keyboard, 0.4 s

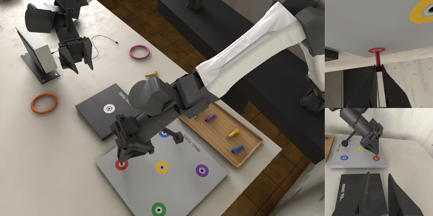R -185 439 441, 42 36 -83, -87 -9 -48, 36. L -76 552 245, -73 58 -35, 42 -3 -91, 11. Camera 1406, 3 81 59, 100 -4 0

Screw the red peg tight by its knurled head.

L> s4 e30 x5
